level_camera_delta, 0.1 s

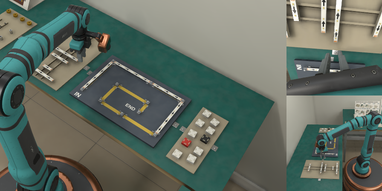R -202 1119 1109, 1 100 0, 29 0 96, 23. Camera 1179, 5 78 63, 100 -7 0

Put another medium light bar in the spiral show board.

R447508538500519501500
